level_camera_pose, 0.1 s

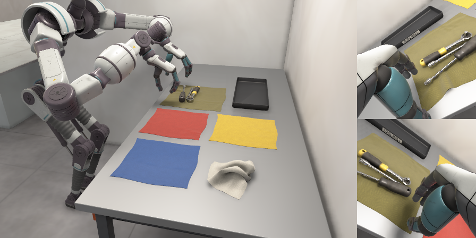R -60 495 1347, 1 100 0, 97 -1 -23, 37, tips 21 29 153, 30 87 155, 6 88 154. L -8 495 1589, 1 100 -1, -97 1 24, 93, tips 22 -1 153, 30 -114 155, 6 -115 155. Base. Camera 1435, 0 44 90, 100 0 0
R485624587501600500597499477037t500500500i500500500m500500500 L498624647501600499403501524093t500500500i500500500m500500500 B500500500

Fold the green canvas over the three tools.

R485624587501600500597499477039t500499500i500501500 L497624648501600499403501524085t500496500i500505500m500506500
